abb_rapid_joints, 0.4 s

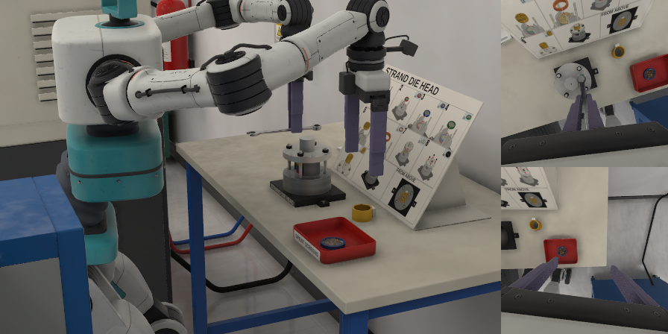R joints 111 57 -94 89 -79 103 -147, 480 -345 225, 0 0 -100, 0 -100 0, 128. L joints 101 19 -88 91 101 -95 73, 449 41 178, 0 0 -100, 0 -100 0, 12. Torso joints 283. Base. Camera -1 -1728 706, 18 93 -32, 98 -20 -2
T_ROB_R: MoveAbsJ [110.7,56.7,-94.2,89.2,-78.7,103.1,-146.5], vmax, fine, tool0;
T_ROB_R: g_MoveTo 128.0;
T_ROB_L: MoveAbsJ [101.3,18.6,-88.3,91.3,100.8,-95.0,73.4], vmax, fine, tool0;
T_ROB_L: g_MoveTo 12.3;
Set_torso [282.7];
Set_base [0.0,0.0,0.0];

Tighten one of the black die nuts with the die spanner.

T_ROB_R: MoveAbsJ [110.6,56.6,-94.3,89.1,-78.7,103.1,-146.6], vmax, fine, tool0;
T_ROB_L: MoveAbsJ [101.9,16.1,-87.5,85.7,101.0,-96.6,67.6], vmax, fine, tool0;
T_ROB_L: g_MoveTo 0.0;
Set_base [-0.3,0.0,0.0];
